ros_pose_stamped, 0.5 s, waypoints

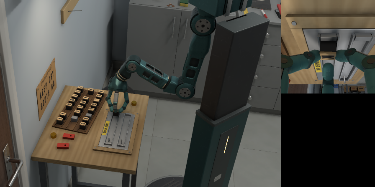R 274 283 52, -32 31 -90, -93 -30 22, 18, tips 0 -22 152, 18 11 152, -8 5 148. Base. Camera -946 1174 1239, 62 -53 -58, -61 -79 7
pose: {position: {x: 0.2742, y: 0.2830, z: 0.0519}, orientation: {x: -0.775, y: 0.590, z: 0.224, w: 0.027}}
gripper: {position: 0.0181}
thumb: {thumb_x: 0.0000, thumb_y: -0.0216, thumb_z: 0.1523}
index: {index_x: 0.0184, index_y: 0.0106, index_z: 0.1520}
middle: {middle_x: -0.0079, middle_y: 0.0046, middle_z: 0.1477}
base: {forward: 0.0000, left: 0.0000, turn_left: 0.000}

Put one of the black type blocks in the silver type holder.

pose: {position: {x: 0.2753, y: 0.2822, z: 0.0474}, orientation: {x: -0.776, y: 0.590, z: 0.224, w: 0.028}}
gripper: {position: 0.0220}
thumb: {thumb_x: 0.0000, thumb_y: -0.0236, thumb_z: 0.1523}
index: {index_x: 0.0204, index_y: 0.0122, index_z: 0.1515}
middle: {middle_x: -0.0099, middle_y: 0.0056, middle_z: 0.1477}
